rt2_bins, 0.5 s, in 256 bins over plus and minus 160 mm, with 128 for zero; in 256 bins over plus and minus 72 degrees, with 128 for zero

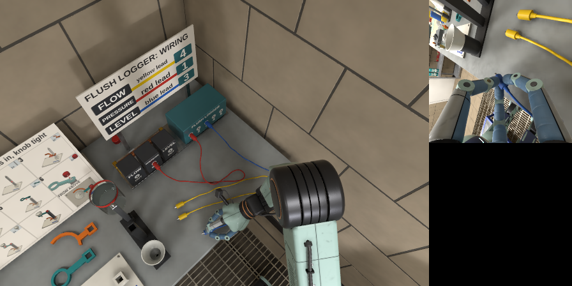R 350 -61 42, 34 68 -65, -24 -61 -76, 10, tips 0 -11 144, 14 5 145, -13 5 146. Base. Camera 200 61 995, 34 -33 -88, -72 -70 -1

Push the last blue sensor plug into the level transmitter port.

0 192 101 152 125 128 84 255 128 128 128 128 128 128 128 128 128 128 128 128
